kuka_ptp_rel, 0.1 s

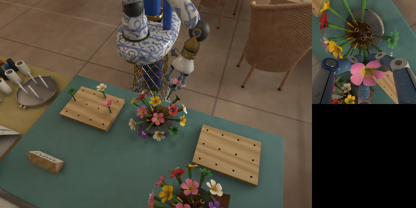R joints -39 32 24 99 -43 60 -22, 409 340 218, 34 -22 -91, -21 93 -30, 8, tips 0 -10 144, 12 7 145, -10 6 145. Torso joints 565. Base. Camera 967 478 867, -55 -22 -81, -35 94 -1

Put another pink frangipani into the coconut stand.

PTP_REL {A1 -0.77, A2 0.87, A3 -0.69, A4 0.23, A5 -1.23, A6 -0.10, A7 1.55}
GRIP(0.0)
